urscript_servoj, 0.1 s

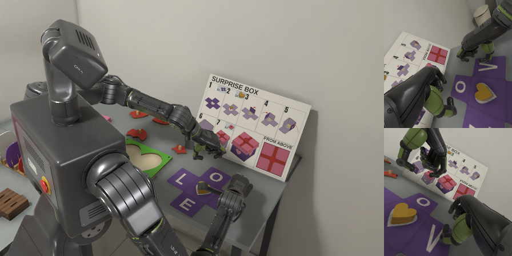R joints 15 26 -29 95 36 -32 6, 541 -98 27, 32 37 -87, 84 32 44, 18, tips 17 23 105, 17 67 108, 7 43 74, -10 40 66, -21 39 60. L joints 68 27 -84 98 38 -64 45, 527 26 95, 9 9 -99, -86 52 -3, 22, tips 17 -21 106, 17 -73 107, 6 -43 75, -10 -40 66, -21 -39 59. Torso joints 452. Base. Camera -274 -783 1040, 54 61 -58, 77 -63 5
servoj([0.2693, 0.4465, -0.5082, 1.6619, 0.6324, -0.5610, 0.1056]) # right
rq_move(208) # right
set_thumb([0.017, 0.023, 0.105]) # right
set_index([0.017, 0.067, 0.108]) # right
set_middle([0.007, 0.043, 0.074]) # right
set_ring([-0.010, 0.040, 0.066]) # right
set_little([-0.021, 0.039, 0.060]) # right
servoj([1.1794, 0.4679, -1.4627, 1.7159, 0.6568, -1.1200, 0.7844]) # left
rq_move(195) # left
set_thumb([0.017, -0.021, 0.106]) # left
set_index([0.017, -0.073, 0.107]) # left
set_middle([0.006, -0.043, 0.075]) # left
set_ring([-0.010, -0.040, 0.066]) # left
set_little([-0.021, -0.039, 0.059]) # left
set_torso([0.452])
set_base([0.000, 0.000, 0.0000])

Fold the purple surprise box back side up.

servoj([0.1782, 0.4306, -0.4742, 1.7922, 0.5450, -0.6049, 0.1557]) # right
rq_move(214) # right
set_thumb([0.017, 0.026, 0.105]) # right
set_little([-0.021, 0.039, 0.059]) # right
servoj([1.2000, 0.3992, -1.4374, 1.4286, 0.8720, -1.0095, 0.5669]) # left
set_index([0.017, -0.073, 0.108]) # left
set_ring([-0.010, -0.040, 0.065]) # left
